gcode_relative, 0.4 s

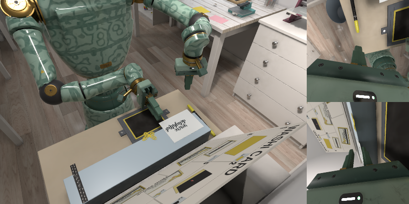R 580 29 85, 98 -1 -18, -18 0 -98, 24. L 518 208 85, 1 0 -100, -49 -87 0, 0. Base. Camera 945 -219 616, -58 36 -73, 53 85 0

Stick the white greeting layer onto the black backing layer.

T1 G91 G1 X23.7 Y-0.1 Z-12.7 A0.1 B-8.9 C0.2 S24.4
